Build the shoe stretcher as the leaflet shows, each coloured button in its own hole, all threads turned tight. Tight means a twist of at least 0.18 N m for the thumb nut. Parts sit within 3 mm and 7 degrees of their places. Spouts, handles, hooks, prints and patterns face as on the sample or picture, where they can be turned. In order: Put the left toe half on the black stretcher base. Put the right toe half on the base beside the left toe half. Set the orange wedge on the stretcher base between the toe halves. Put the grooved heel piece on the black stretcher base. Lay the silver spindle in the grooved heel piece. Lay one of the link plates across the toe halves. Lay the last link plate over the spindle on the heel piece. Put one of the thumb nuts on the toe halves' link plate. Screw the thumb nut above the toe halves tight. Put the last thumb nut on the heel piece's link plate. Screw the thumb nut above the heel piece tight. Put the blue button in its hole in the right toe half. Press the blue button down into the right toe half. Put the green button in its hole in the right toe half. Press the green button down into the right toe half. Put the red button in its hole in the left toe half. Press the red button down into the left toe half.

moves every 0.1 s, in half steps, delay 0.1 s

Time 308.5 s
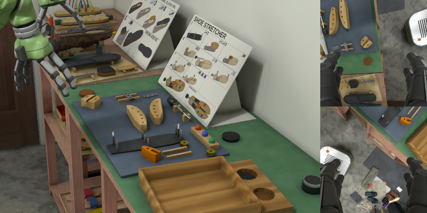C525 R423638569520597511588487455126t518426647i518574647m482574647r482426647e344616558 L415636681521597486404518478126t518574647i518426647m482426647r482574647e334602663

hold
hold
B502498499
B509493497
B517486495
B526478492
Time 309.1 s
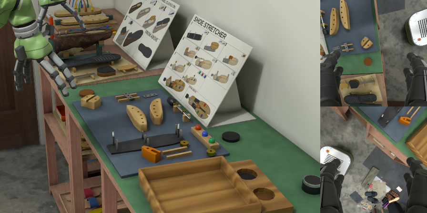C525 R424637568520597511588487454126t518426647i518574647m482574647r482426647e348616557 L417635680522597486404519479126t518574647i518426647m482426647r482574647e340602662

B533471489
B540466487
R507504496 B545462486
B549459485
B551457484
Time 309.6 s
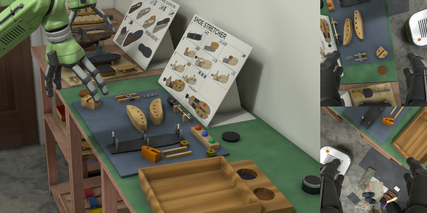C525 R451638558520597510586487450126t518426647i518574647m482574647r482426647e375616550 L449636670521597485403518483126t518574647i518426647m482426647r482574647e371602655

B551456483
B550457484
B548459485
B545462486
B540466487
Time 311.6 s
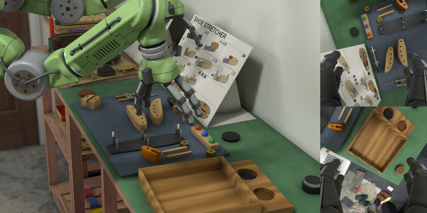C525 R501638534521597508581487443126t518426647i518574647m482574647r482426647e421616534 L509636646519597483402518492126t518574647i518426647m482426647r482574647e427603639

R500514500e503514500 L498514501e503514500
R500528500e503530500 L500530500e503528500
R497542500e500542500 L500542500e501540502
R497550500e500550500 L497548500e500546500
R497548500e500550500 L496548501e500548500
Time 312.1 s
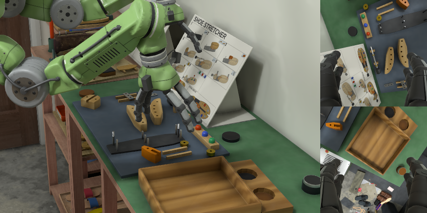C525 R501645534521597508581488443126t518426647i518574647m482574647r482426647e421625534 L509644646519597483402518492126t518574647i518426647m482426647r482574647e427611639

R497544500e503546500 L497544500e501546502
R496544501e503546500 L497544500e503544500
R498546501e503548500 L497546500e501544502
R498544501e503546500 L497544500e501544502
R497542500e503544500 L497542500e503544500
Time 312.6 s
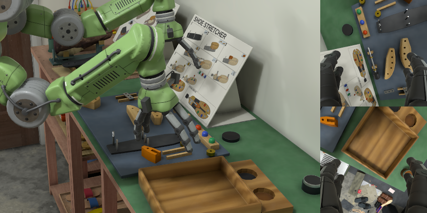C525 R501657534521597508581487443126t518426647i518574647m482574647r482426647e421635534 L509655646519597483402518492126t518574647i518426647m482426647r482574647e426621639

R497542500e502544499 L497542500e503544500
R497542500e503542500 L497540500e503542500
R497534500e503538500 L497534500e504538502
R498520501e504526499 L498520501e504528502
L498506501
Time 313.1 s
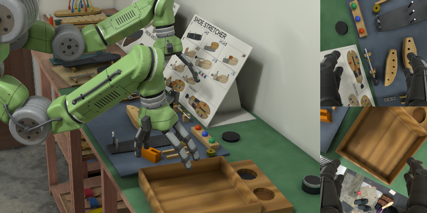C525 R501669534521597508581487442126t518426647i518574647m482574647r482426647e421647534 L509667646519597483402518492126t518574647i518426647m482426647r482574647e427634639

R497500500
hold
hold
hold
L492508506503500503500t500496500i500504500m500504500r500496500
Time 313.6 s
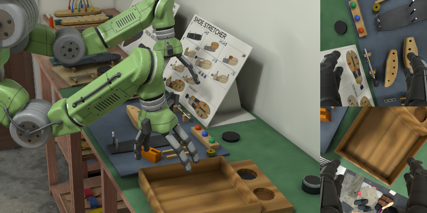C525 R501669534521597508581487443126t518426647i518574647m482574647r482426647e421648534 L509667646519597483402518492126t518574647i518426647m482426647r482574647e427634639

L485516513504500505500t500490500i500510500m500510500r500490500
L476528522506500508500t500488500i500512500m500512500r500488500
L470536530510500512500t500490500i500511500m500511500r500489500
L463546538513502515500t500493500i500511500m500511500r500489500
L459552541514502514500t500494500i500511500m500511500r500489500
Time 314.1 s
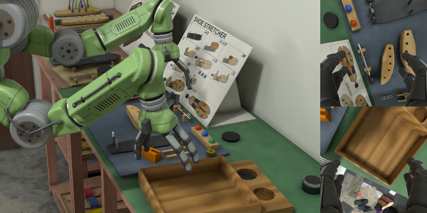C525 R501669534521597508581487443126t518426647i518574647m482574647r482426647e421648534 L504674651512599489401511493105t518561647i518439647m482439647r482561647e425636640

L462548539514500514500t500495500i500511500m500511500r500489500
L468538531513500513500t500494500i500511500m500511500r500489500
L478528521508500509500t500493500i500511500m500511500r500489500
L486518514505500506500t500492500i500511500m500511500r500489500
L492508506t500492500i500511500m500511500r500489500
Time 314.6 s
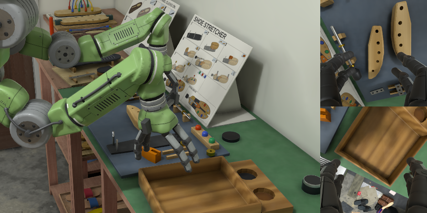C525 R501669534521597508581487443126t518426647i518574647m482574647r482426647e421648534 L496685660501600499400501494079t518551647i518456647m482456647r482544647e423638640

Lt500491500i500505500m500505500r500495500
L497498500t500491500i500505500m500505500r500495500
Lt500491500
Lt500497499i500507499m500507499r500493499
Lt500485497i500525494m500525494r500475494
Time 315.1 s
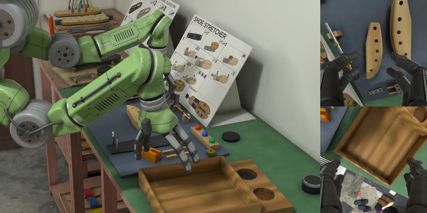C525 R501669534521597508581487443126t518426647i518574647m482574647r482426647e421648534 L496686661500600500400500494057t518538647i518465647m482465647r482535647e423638640

L497498500t500498500i500502500m500502500r500498500
Lt500499501i500495501m500495501r500505501
hold
Li500493501m500493501r500507501
Li500497500m500497500
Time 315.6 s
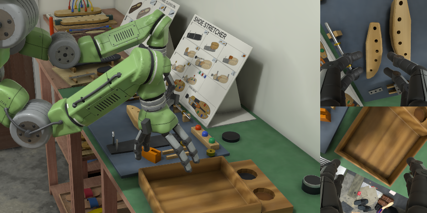C525 R501669534521597508581487443126t518426647i518574647m482574647r482426647e421648534 L496686661500600500400500494051t518534647i518468647m482468647r482532647e423638640

hold
L496506501
L496520501
L497532500
L500538500
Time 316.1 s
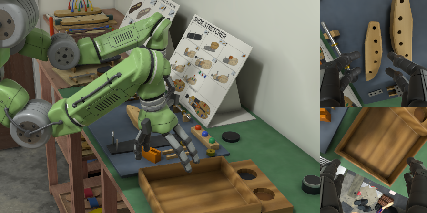C525 R501669534521597508581487443126t518426647i518574647m482574647r482426647e421648534 L495690661500600500400500494053t518535647i518466647m482466647r482534647e422640640

L498538501
L497532500
L497520500
L497508500
hold
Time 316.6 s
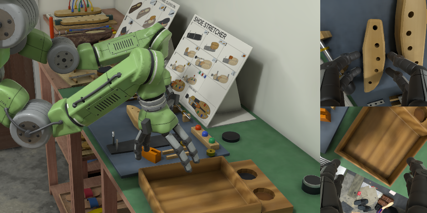C525 R501669534521597508581487443126t518426647i518574647m482574647r482426647e421648534 L495697661500600500400500494053t518535647i518466647m482466647r482534647e421642640

hold
Lt500494500i500506500m500506500r500495500
Lt500489500i500511500m500511500
Lt500494500r500495500
Lt500494500i500505500m500505500r500494500
Lt500499500i500499500m500499500r500494500
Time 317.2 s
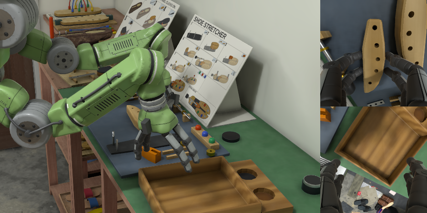C525 R501669534521597508581487443126t518426647i518574647m482574647r482426647e421648534 L495697661500600500400500494039t518528647i518473647m482473647r482529647e421642640

Lt500494499i500506499m500506499r500495499
Lt500487495i500519494m500519494r500485495
Lt500480493i500530489m500530489r500476491
Lt500477491i500533486m500532486r500472488
Lt500478492i500532487m500531487r500473489
Li500531487
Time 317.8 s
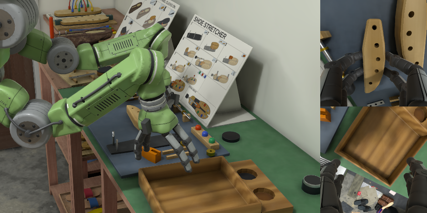C525 R501669534521597508581487443126t518426647i518574647m482574647r482426647e421648534 L495697661500600500400500494036t519526647i518474646m482475646r482525646e421642640

Lm500530488
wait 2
L497490500
L497476500
L499464493500506500500
L501458479500518500500
L504460461500536500500
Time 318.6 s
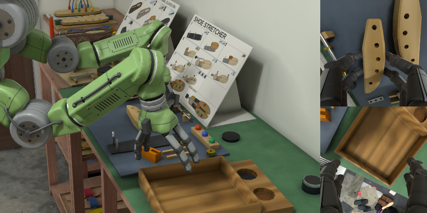C525 R501669534521597508581487443126t518426647i518574647m482574647r482426647e421648534 L495692660500600500400500498036t519526647i518474646m482475646r482525646e422640639

L506468444500552500500
L506474431500562500500
L508476424500568500500
L509476423500570500500
L509476423500570500500
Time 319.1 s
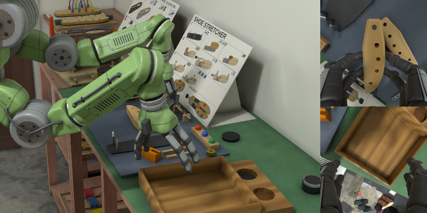C525 R501669534521597508581487443126t518426647i518574647m482574647r482426647e421648534 L498684643500600500413500548036t519526647i518474646m482475646r482525646e423637632

L507476427500568500500
L507478430500564500500
L506484438500556500500
L505490449497546500500
L503502466497534500500
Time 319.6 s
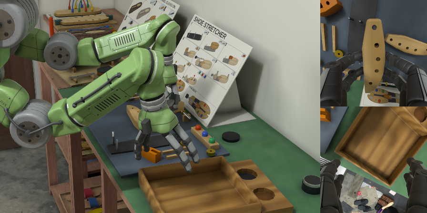C525 R501669534521597508581487443126t518426647i518574647m482574647r482426647e421648534 L500679624500600501453499589036t519526647i518474646m482475646r482525646e425633624

L499514483500518500500
Re503502500 L498516494500506500500e497500497
hold
L498500501499500498500
hold
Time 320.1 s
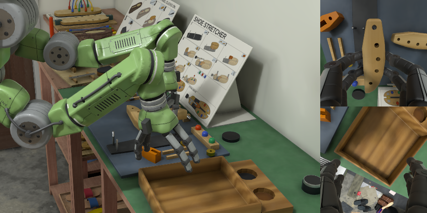C525 R501669534521597508581487443126t518426647i518574647m482574647r482426647e421648534 L501682620500600500465500594036t519526647i518474646m482475646r482525646e425633623

L496498501
hold
hold
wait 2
L498502501501502502500
L500506500500506503500
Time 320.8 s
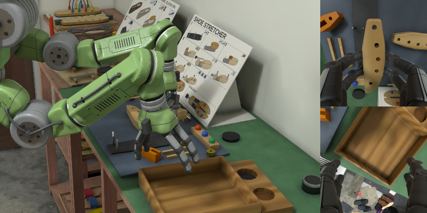C525 R501669534521597508581487443126t518426647i518574647m482574647r482426647e421648534 L501682620500600500465500594036t519526647i518474646m482475646r482525646e425633623

L500508500
L498508501
L497510503
L497510503
L497508500
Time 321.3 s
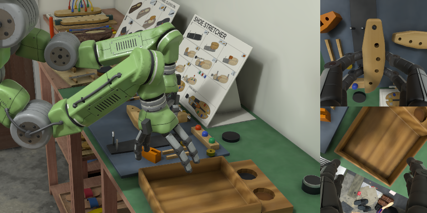C525 R501669534521597508581487443126t518426647i518574647m482574647r482426647e421648534 L501685621499600500467500594036t519526647i518474646m482475646r482525646e425634623

L497508500
L497508500
L498508501
L498508501
L496510501
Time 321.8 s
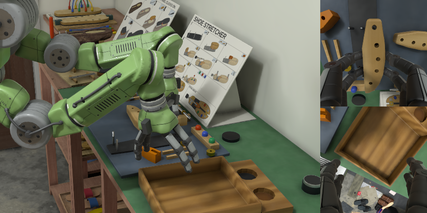C525 R501669534521597508581487443126t518426647i518574647m482574647r482426647e421648534 L501688620499600500467500594036t519526647i518474646m482475646r482525646e425635623

L496510501
L496508501
L498508501
L498510501
L497508500
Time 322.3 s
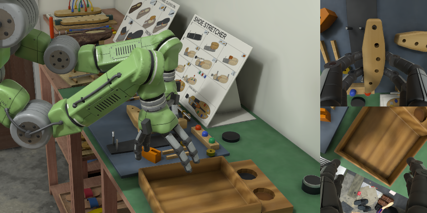C525 R501669534521597508581487443126t518426647i518574647m482574647r482426647e421648534 L501691620499600500467500594036t519526647i518474646m482475646r482525646e425636623

L497508500
L497508500
L497508503
L497508503
L498508501
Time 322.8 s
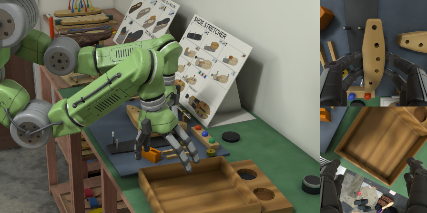C525 R501669534521597508581487443126t518426647i518574647m482574647r482426647e421648534 L501694620499600500467500594036t519526647i518474646m482475646r482525646e425637623

L497510500
L497508500
hold
hold
L497500503
hold
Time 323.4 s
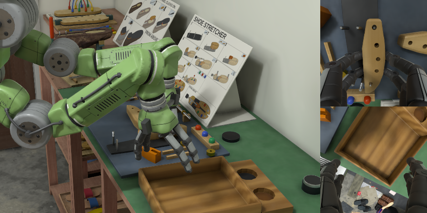C525 R501669534521597508581487443126t518426647i518574647m482574647r482426647e421648534 L501696620499600500467500594036t519526647i518474646m482475646r482525646e425638623

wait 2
L495500504
L494500508t499478492i501531487m501530488r501473490
L493500511i501531488m501530488r501473490
L493500513i501531488m501530488r501474490
L493500513i501531488m501530488r501474490
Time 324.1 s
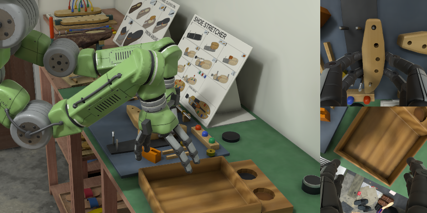C525 R501670533521597509581488442126t518426647i518574647m482574647r482426647e421648534 L501696621499600499467500595036t518525646i518473647m482474646r482524646e424638624

L493500513i501532487m501531487r501474490
Li501532487m501531487r501474490
Li501532487m501531487r501474490
Lt500480493i501532487m501531488r501474490
Li501532487m501531487r501474490
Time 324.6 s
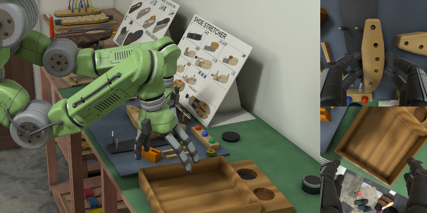C525 R501669534521597508581487443126t518426647i518574647m482574647r482426647e421648534 L500696622499600499467500594036t518525646i518473647m482474646r482525646e424638624

Li501532487m501531487r501474490
hold
Lt500488497i501518495m501518495r501485496
Lt500499500i500502500m500502500r500498500
Lt500501500i500499500m500499500r500501500
Lt500501500i500499500m500499500r500501500
Lt500502500i500499500m500499500r500501500
Lt500502500i500498500m500498500r500502500
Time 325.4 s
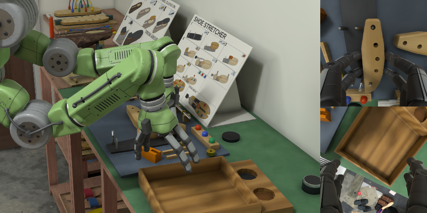C525 R501669534521597508581487443126t518426647i518574647m482574647r482426647e422648534 L500696623499600500467500594041t519528647i518471647m482472647r482527646e424638624

Lt500507500i500494500m500493500r500508500
Lm500493500
Lm500495500
Li500499500r500502500
hold
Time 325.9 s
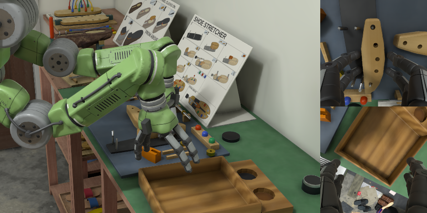C525 R501669534521597508581487443126t518426647i518574647m482574647r482426647e421648534 L500696622499600500467500594053t519535647i518466647m482466647r482534646e424638624

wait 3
L497490500
L497476500
L497462503500496500500
L494448508500490500500
L485452517500474500500
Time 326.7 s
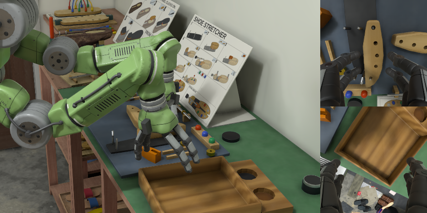C525 R501669534521597508581487443126t518426647i518574647m482574647r482426647e421648534 L500688623499600500464500593053t519535647i518466647m482466647r482534646e424636624

L473474530501450502500
L464494542501432502500
L461502550500420500500
L458504553500412500500
L455504555503410500500
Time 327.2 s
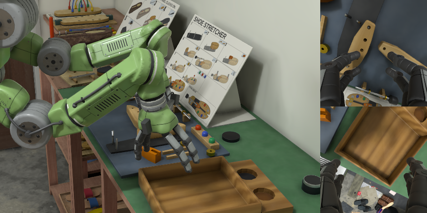C525 R501669534521597508581488443126t518426647i518574647m482574647r482426647e422648534 L491686634500600500416500554053t519535647i518466647m482466647r482534646e417641629

L458504553503414500500
L461504547500420500500
L464504542500430500500
L471502534500442500500
L477500526500456500500
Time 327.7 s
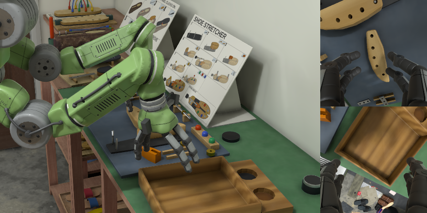C525 R501669534521597508581487443126t518426647i518574647m482574647r482426647e422648534 L482687646500600500401500487053t519535647i518466647m482466647r482534646e409646633

L485500517501472502500
L490500510501484502500
L495500504
L496500501500498500500
hold
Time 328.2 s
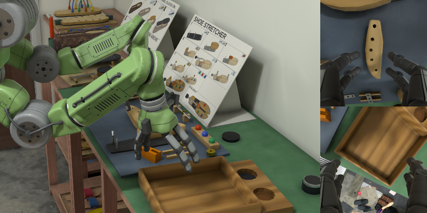C525 R501669534521597508581487443126t518426647i518574647m482574647r482426647e422648534 L480687649500600500404500472053t519535647i518466647m482466647r482534646e408647633

hold
L500508497
L499520496
L499528496
L499532498
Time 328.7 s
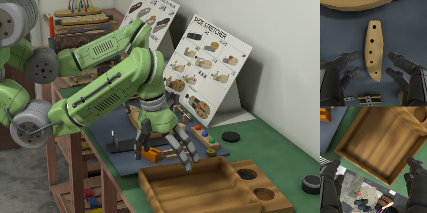C525 R501669534521597508581487443126t518426647i518574647m482574647r482426647e422648534 L480691648500600500404500473053t519535647i518466647m482466647r482534646e407649633

L499528498
L499520498
L497510500
hold
hold
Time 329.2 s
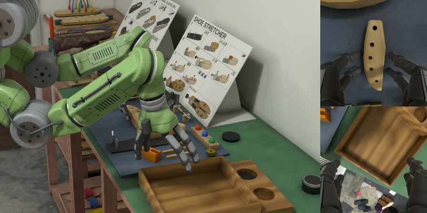C525 R501669534521597508581487443126t518426647i518574647m482574647r482426647e422648534 L480696648500600500404500473053t519535647i518466647m482466647r482534646e407651633

hold
Lt500494500i500506500m500506500r500495500
Lt500489500i500511500m500511500r500489500
Lt500494499i500508498m500508499r500492499
Lt500499500i500502500m500501500r500499500
Lt500497499i500504499m500503499r500498500
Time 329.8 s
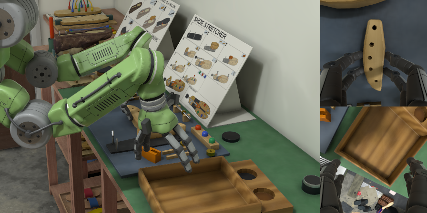C525 R501669534521597508581487443126t518426647i518574647m482574647r482426647e422648534 L480696648500600500404500473040t519528647i518472647m482473647r482528646e407651633

Lt500488497i500515496m500514496r500486496
Lt500481494i500527491m500526491r500474492
Lt500478492i500532487m500530488r500470488
hold
Lr500471489
Li500531488
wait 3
L498490501
L500474500
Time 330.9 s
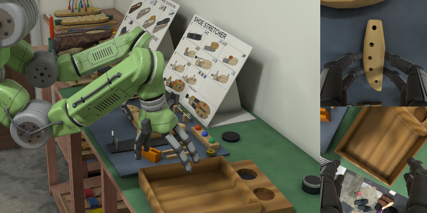C525 R501669534521597508581487443126t518426647i518574647m482574647r482426647e422648534 L480695648500600500404500473036t519526646i518474646m482475646r482526646e407651633

L502454493500508500500
L509438482500520500500
L521444465500538500500
L534462447500558500500
L541478436500572500500
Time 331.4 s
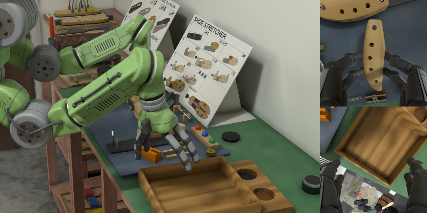C525 R501669534521597508581487443126t518426647i518574647m482574647r482426647e422648534 L483684643500600500400500493036t519526646i518474646m482475646r482526646e412644631

L542484432500578500500
L544482431499580498500
L544482431499578498500
L541482433499576498500
L539484434499576498500
